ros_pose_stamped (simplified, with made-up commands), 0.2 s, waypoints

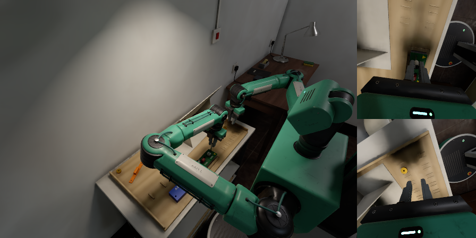R 418 -306 125, 1 0 -100, -95 31 0, 24. L 416 -73 123, 1 1 -100, -100 6 -1, 12. Camera 137 567 882, 47 -59 -65, -79 -62 -1
right_pose: {position: {x: 0.4177, y: -0.3056, z: 0.1253}, orientation: {x: -0.587, y: 0.810, z: 0.000, w: 0.004}}
right_gripper: {position: 0.0238}
left_pose: {position: {x: 0.4164, y: -0.0733, z: 0.1229}, orientation: {x: -0.685, y: 0.728, z: -0.001, w: 0.005}}
left_gripper: {position: 0.0119}

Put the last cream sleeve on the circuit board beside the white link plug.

right_pose: {position: {x: 0.4178, y: -0.3053, z: 0.1254}, orientation: {x: -0.587, y: 0.810, z: 0.000, w: 0.004}}
left_pose: {position: {x: 0.4167, y: -0.0737, z: 0.1127}, orientation: {x: -0.685, y: 0.728, z: -0.001, w: 0.007}}
left_gripper: {position: 0.0081}
